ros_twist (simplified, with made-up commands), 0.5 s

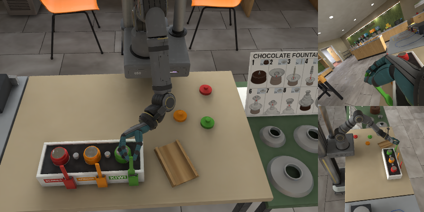R 648 -72 210, 96 -3 -28, -3 -100 0, 7, tips 11 30 104, 17 49 106, 3 50 105. Base. Camera 1082 -38 962, -64 7 -77, 7 100 2

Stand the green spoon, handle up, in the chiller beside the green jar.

twist: {linear: {x: -0.019, y: 0.000, z: -0.016}, angular: {x: 0.00, y: 0.00, z: 0.00}}
gripper: {position: 0.000}
thumb: {thumb_x: 0.000, thumb_y: 0.000, thumb_z: 0.000}
index: {index_x: 0.000, index_y: 0.000, index_z: 0.000}
middle: {middle_x: 0.000, middle_y: 0.000, middle_z: 0.000}
cmd_vel: {linear: {x: 0.000, y: 0.000}, angular: {z: 0.000}}
